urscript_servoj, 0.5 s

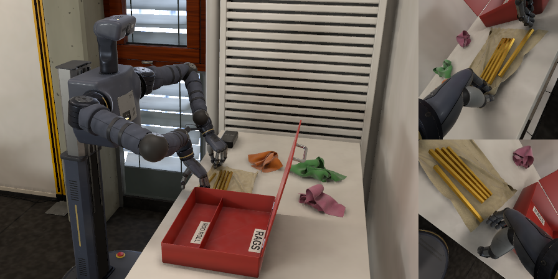R joints 82 19 -108 117 -129 81 -89, 398 -15 830, -23 -15 -96, 95 19 -26, 60, tips 15 9 125, 21 84 125, 4 84 125, -12 85 122, -27 87 110. L joints 77 76 -114 130 27 -38 58, 406 248 823, 2 -1 -100, -90 43 -2, 0, tips 15 -40 125, 21 -51 126, 4 -49 125, -13 -47 121, -27 -49 109. Torso joints 681. Base. Camera 1031 -1624 1747, -31 87 -38, 94 33 0
servoj([1.4290, 0.3381, -1.8830, 2.0362, -2.2508, 1.4129, -1.5500]) # right
rq_move(96) # right
set_thumb([0.015, 0.009, 0.125]) # right
set_index([0.021, 0.084, 0.125]) # right
set_middle([0.004, 0.084, 0.125]) # right
set_ring([-0.012, 0.085, 0.122]) # right
set_little([-0.027, 0.087, 0.110]) # right
servoj([1.3493, 1.3348, -1.9840, 2.2739, 0.4740, -0.6646, 1.0065]) # left
rq_move(255) # left
set_thumb([0.015, -0.040, 0.125]) # left
set_index([0.021, -0.051, 0.126]) # left
set_middle([0.004, -0.049, 0.125]) # left
set_ring([-0.013, -0.047, 0.121]) # left
set_little([-0.027, -0.049, 0.109]) # left
set_torso([0.681])
set_base([0.000, 0.000, 0.0000])

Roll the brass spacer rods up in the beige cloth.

servoj([1.4184, 0.3229, -1.8891, 2.0496, -2.2622, 1.4291, -1.5223]) # right
set_thumb([0.015, 0.010, 0.124]) # right
servoj([1.3514, 1.3386, -1.9885, 2.2717, 0.4802, -0.6514, 0.9876]) # left
set_thumb([0.016, -0.053, 0.121]) # left
set_index([0.020, -0.043, 0.123]) # left
set_middle([0.004, -0.046, 0.124]) # left
set_little([-0.027, -0.050, 0.109]) # left
set_base([0.000, 0.000, 0.0002])
